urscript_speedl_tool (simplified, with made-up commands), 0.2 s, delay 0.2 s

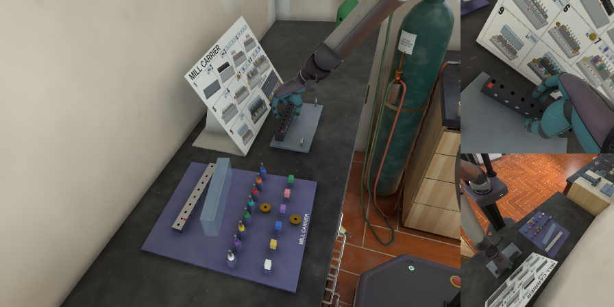R 103 631 838, -1 100 -1, -93 -1 37, 38, tips 15 20 124, 24 73 126, 6 73 125, -10 40 64, -22 40 56. Base. Camera 673, -9 68 73, 99 13 0

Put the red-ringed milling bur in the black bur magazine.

speedl(in_tool([0.026, 0.002, -0.020, 0.00, 0.00, 0.00]), a=5)
rq_move(153)
set_thumb([0.000, 0.000, 0.000])
set_index([0.000, 0.000, 0.000])
set_middle([0.000, 0.000, 0.000])
set_ring([0.000, 0.000, 0.000])
set_little([-0.003, -0.001, 0.006])
set_base([0.000, 0.000, 0.00])
